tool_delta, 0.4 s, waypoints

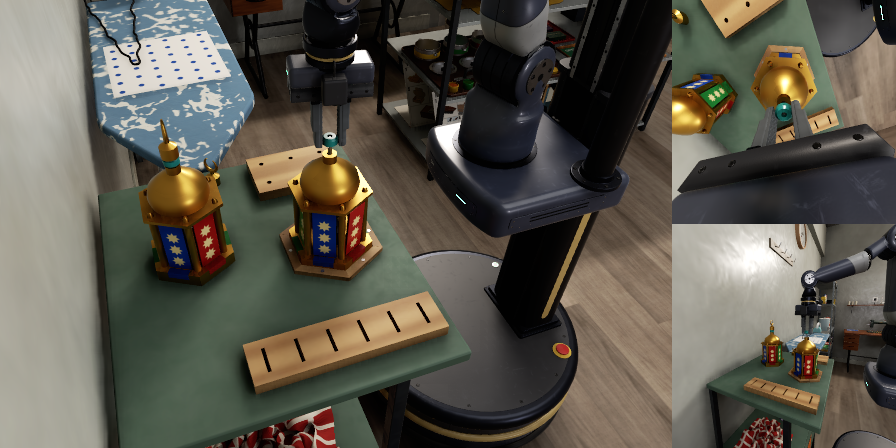R -7 461 678, 0 100 -1, 99 1 17, 23. Base. Camera 683, 0 68 73, 100 0 0

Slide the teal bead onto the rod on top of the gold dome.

R500500510500501500477 B500500500
